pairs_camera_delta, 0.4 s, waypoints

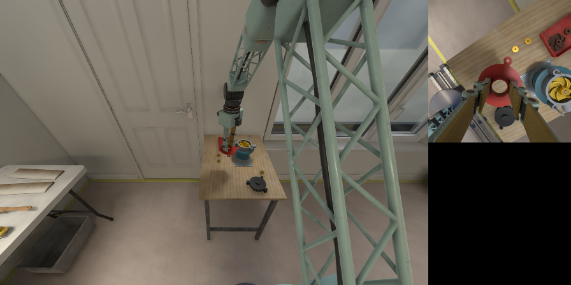R 90 20 899, -1 80 60, 66 -45 61, 45. Base. Camera 830, 0 -79 -61

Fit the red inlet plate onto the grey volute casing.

position x=+103 y=-66 z=+86 rotation rx=+0.7 ry=-21.8 rz=-17.3 grip=-9 | base forward=+0 left=+0 turn_left=+0.0
